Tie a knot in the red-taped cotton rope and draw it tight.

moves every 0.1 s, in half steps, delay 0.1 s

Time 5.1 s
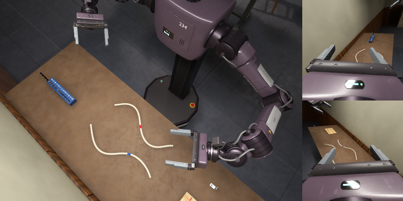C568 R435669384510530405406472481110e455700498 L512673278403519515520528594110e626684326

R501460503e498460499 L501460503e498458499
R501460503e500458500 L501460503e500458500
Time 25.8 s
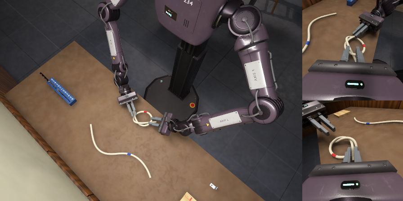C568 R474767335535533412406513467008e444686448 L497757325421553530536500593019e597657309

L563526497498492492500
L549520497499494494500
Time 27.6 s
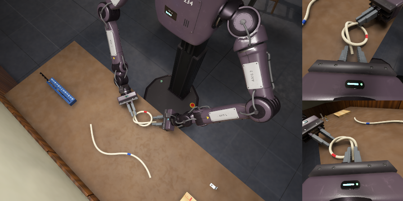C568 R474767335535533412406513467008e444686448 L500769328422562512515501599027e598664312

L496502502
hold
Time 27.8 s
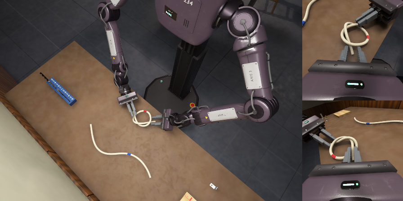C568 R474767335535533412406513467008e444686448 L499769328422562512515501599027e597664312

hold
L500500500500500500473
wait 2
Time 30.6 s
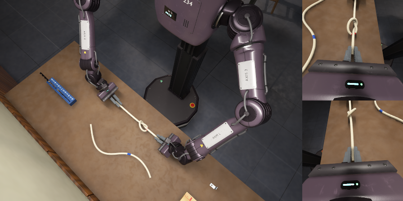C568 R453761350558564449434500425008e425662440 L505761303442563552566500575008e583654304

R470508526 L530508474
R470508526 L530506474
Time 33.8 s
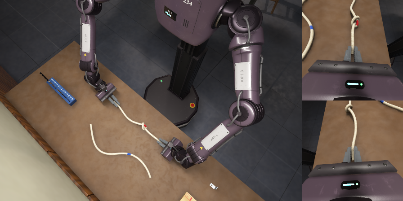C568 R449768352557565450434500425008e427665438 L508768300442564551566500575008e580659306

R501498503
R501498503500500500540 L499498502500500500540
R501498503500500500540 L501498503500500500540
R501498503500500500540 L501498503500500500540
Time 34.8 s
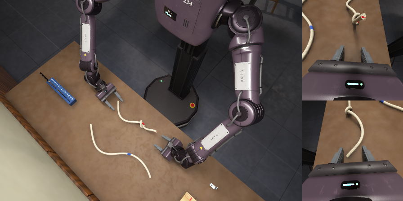C568 R449768352557565450434501425060e427665438 L508768300442564551566500575060e580659306

hold
hold
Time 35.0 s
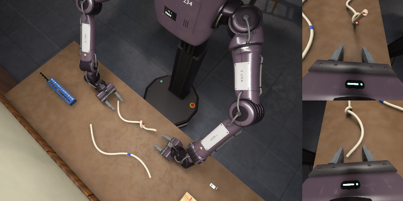C568 R449768352557565450434501425060e427665438 L508768300443564551566500575060e580659306

hold
hold
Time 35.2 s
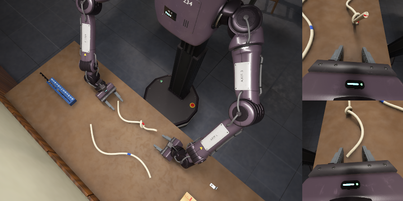C568 R449768352557565450434501425060e427665438 L508768300442564551566500575060e580659306

hold
R496478507 L508478495
R482440517498498499500 L519440484
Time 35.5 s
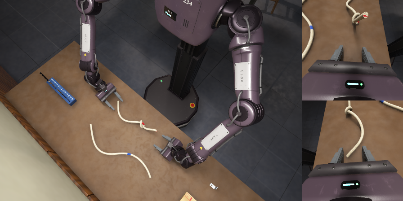C568 R449768352557565450434501425060e427665438 L508768300442564551566500575060e580659306

R476412523 L523414479
R480404521 L520404482
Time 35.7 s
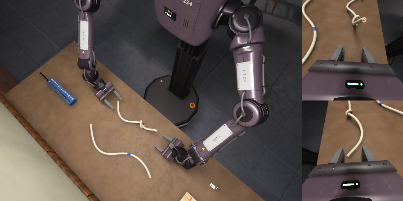C568 R447763353558564450434501425060e425661442 L510763298442564551566500575060e583654304

R488414523498502499500 L525410494500498500500
R496430533496508495500 L534420507502490504500
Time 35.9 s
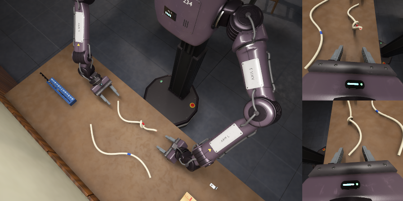C568 R445752356558564450434500425060e422654448 L512752296442564550566500575060e589646303

R511450540493514493500 L538440521506482506500
R524470541489518491500 L538460533506474509500
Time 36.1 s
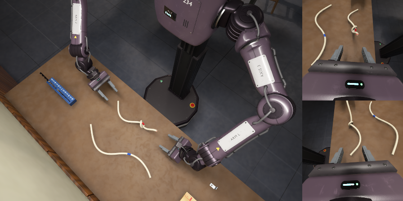C568 R444744359557563447432500427060e420650455 L516744296440564548563500578060e597640303

R532486539488522488500 L538476538507470511500
R534492533488524488500 L537486539507468511500
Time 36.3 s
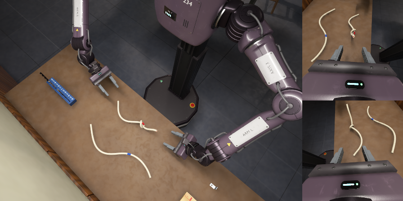C568 R447741363555559441427499432060e421649464 L520739299434561544555500583060e607637307

R535494531487522490500 L532492539506468513500
R535496531486522492500 L531496541506468513500
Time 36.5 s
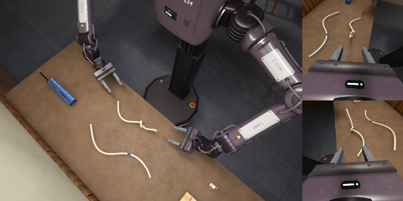C568 R451740367552554434421500439060e423649470 L524737304426557537545500590060e616637311

R527498524490518494500 L525496532504476509500
R513498513495510497500 L513496517501488506500
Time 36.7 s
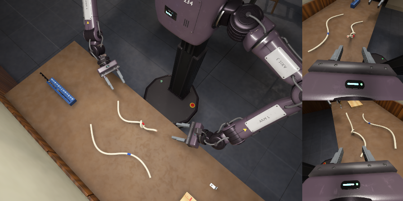C568 R454739370547549427416500445060e425650476 L527737308420552528533500594060e622636315

hold
hold
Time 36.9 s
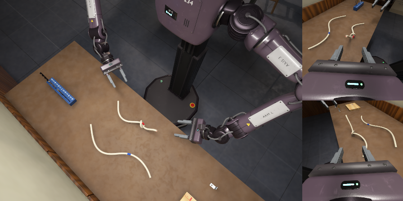C568 R456739372545547424414500449060e426650478 L529737310417550524528500596060e624636317

hold
hold
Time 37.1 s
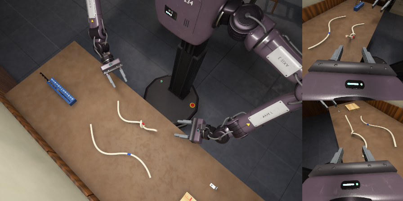C568 R456739371545547424414500449060e426650478 L529737310417550524528500596060e624636317

hold
R504498505 L504496505
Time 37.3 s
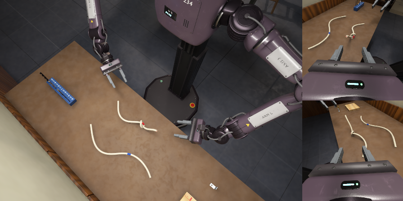C568 R456739371545547424414500449060e426650478 L529737310417550524528500596060e624636317

hold
R501500503
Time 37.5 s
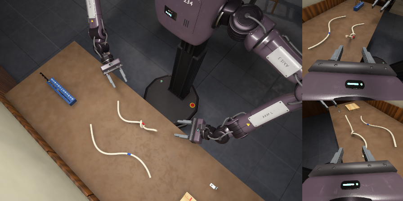C568 R456739371545547424414500449060e426650478 L529737310417550524528500596060e624636317

hold
hold
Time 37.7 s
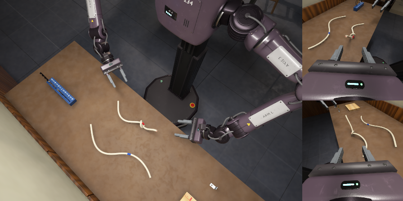C568 R456739372545547424414500449060e426650478 L529737310417550524528500596060e624636317

hold
hold
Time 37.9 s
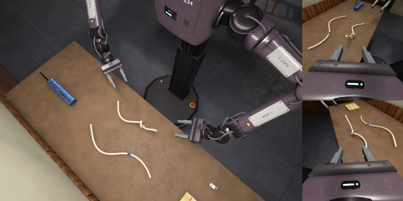C568 R456739371545547424414500449060e426650478 L529737310417550524528500596060e624636317

hold
hold
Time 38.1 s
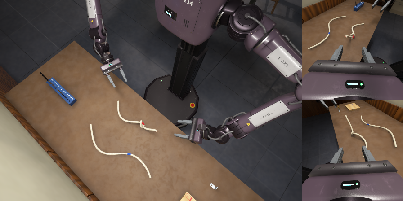C568 R456739372545547424414500449060e426650478 L529737310417550524528500596060e624636317

hold
hold
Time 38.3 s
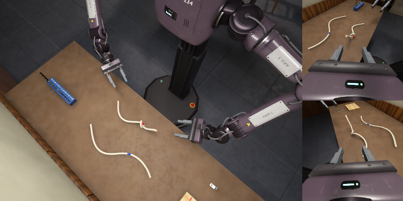C568 R456739372545547424414500449060e426650478 L529737310417550524528500596060e624636317

hold
hold
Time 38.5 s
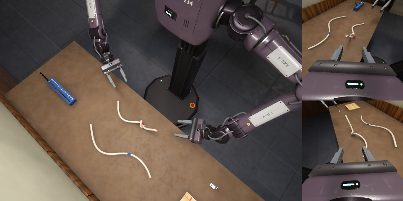C568 R456739372545547424414500449060e426650478 L529737310417550524528500596060e624636317

done
